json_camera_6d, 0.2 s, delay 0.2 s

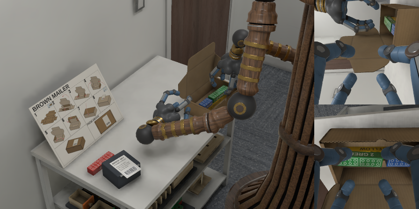R 327 -98 2305, -16 69 70, -98 -6 -17, 78, tips 0 -49 179, 49 0 179, 0 48 179, -48 0 179. L 112 -11 2144, 56 -48 67, 56 82 11, 64, tips 0 42 179, 42 0 179, 0 -41 178, -42 0 179. Base. Camera 1445, -1 -80 -60
{"right": {"position": [0.327, -0.098, 2.305], "rotation": [0.078, 0.720, -0.690, -0.984, -0.057, -0.170], "gripper": 0.078, "thumb": [0.000, -0.049, 0.179], "index": [0.049, 0.000, 0.179], "middle": [0.000, 0.048, 0.179], "ring": [-0.048, 0.000, 0.179]}, "left": {"position": [0.112, -0.011, 2.144], "rotation": [0.604, -0.316, -0.731, 0.563, 0.819, 0.110], "gripper": 0.064, "thumb": [0.000, 0.042, 0.179], "index": [0.042, 0.000, 0.179], "middle": [0.000, -0.041, 0.178], "ring": [-0.042, 0.000, 0.179]}, "base": [0.000, 0.000, 0.000]}

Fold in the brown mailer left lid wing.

{"right": {"position": [0.299, -0.079, 2.351], "rotation": [0.102, 0.665, -0.739, -0.991, 0.005, -0.133], "gripper": 0.078, "thumb": [0.000, -0.049, 0.179], "index": [0.049, 0.000, 0.179], "middle": [0.000, 0.048, 0.179], "ring": [-0.048, 0.000, 0.179]}, "left": {"position": [0.070, -0.035, 2.178], "rotation": [0.601, -0.327, -0.729, 0.569, 0.816, 0.103], "gripper": 0.064, "thumb": [0.000, 0.043, 0.179], "index": [0.042, 0.000, 0.179], "middle": [0.000, -0.042, 0.179], "ring": [-0.042, 0.000, 0.179]}, "base": [0.000, 0.000, 0.000]}
